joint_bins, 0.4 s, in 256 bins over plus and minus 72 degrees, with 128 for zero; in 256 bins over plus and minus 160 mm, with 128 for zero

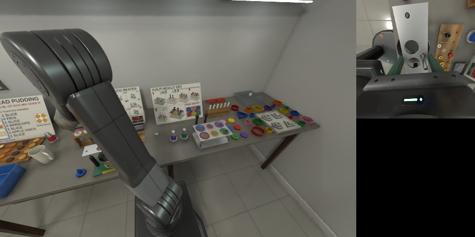R joints -44 26 97 0 57 -51, 404 247 162, -1 0 -100, 100 8 -1, 66. Torso joints 474. Base. Camera -88 -21 685, 74 -20 -65, -27 -96 0

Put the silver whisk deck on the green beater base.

128 131 130 128 123 128 129 128 128 128 128
